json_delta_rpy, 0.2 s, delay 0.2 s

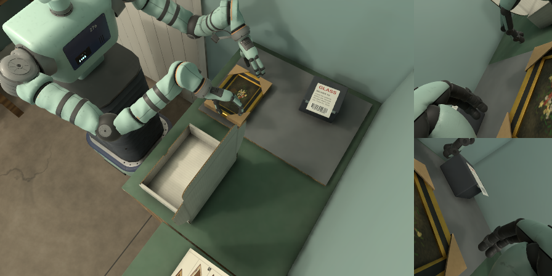R 643 95 74, 36 -6 -93, 87 39 31, 55, tips 13 6 105, 18 73 105, 4 74 105. L 624 271 93, 31 3 -95, -87 42 -27, 58, tips 12 -4 104, 18 -74 105, 3 -74 105. Base. Camera 912 -338 925, -29 33 -90, 81 58 -5

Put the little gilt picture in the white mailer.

{"right": {"position": {"x": 0.1, "y": 0.3, "z": -0.7}, "grip": 0.72}, "left": {"position": {"x": 1.1, "y": 2.8, "z": -1.0}}}
